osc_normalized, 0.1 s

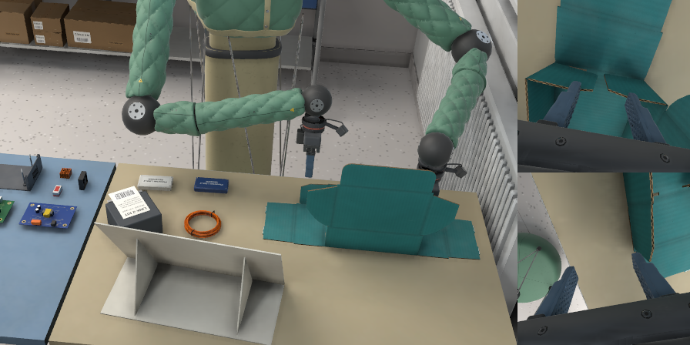R 562 153 934, 21 -4 -98, 96 -18 21, 70. L 774 426 942, 1 0 -100, 98 -19 1, 58. Base. Camera 2065 -176 2147, -77 9 -63, 9 100 4

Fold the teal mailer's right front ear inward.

[0.060, -0.021, -0.076, 0.000, 0.000, 0.000, -0.28, 0.000, 0.000, 0.000, 0.000, 0.000, 0.000, -0.09, 0.000, 0.000, 0.000]
